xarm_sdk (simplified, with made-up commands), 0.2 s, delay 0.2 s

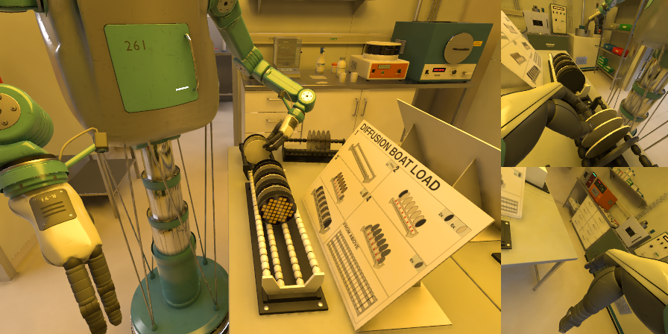R 487 -274 212, 0 0 -100, 100 0 0, 96, tips 15 -12 123, 21 106 124, 4 106 125. L 138 355 101, -50 -51 -70, -77 63 10, 7, tips 15 -36 124, 21 -57 125, 4 -58 125. Base. Camera 787 -267 517, -66 56 -50, 64 77 1
right.set_servo_cartesian([486.9, -274.3, 212.5, -180.0, 0.0, 90.0])
right.set_gripper_position(850)
right.move_thumb(15.0, -12.0, 123.1)
right.move_index(21.2, 105.6, 124.3)
right.move_middle(4.0, 106.3, 125.3)
left.set_servo_cartesian([138.4, 354.6, 101.2, 172.2, -44.9, -123.5])
left.set_gripper_position(59)
left.move_thumb(15.3, -35.9, 124.0)
left.move_index(20.6, -57.4, 125.5)
left.move_middle(4.2, -57.8, 125.0)
base.move(0.0, 0.0, 0.0)

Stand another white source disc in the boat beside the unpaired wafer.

left.set_servo_cartesian([138.1, 353.1, 99.6, 172.1, -44.8, -123.4])
left.set_gripper_position(0)
left.move_thumb(15.4, -40.0, 124.0)
left.move_index(20.6, -52.4, 125.5)
left.move_middle(4.2, -53.8, 125.0)
base.move(-0.1, 0.1, 0.0)
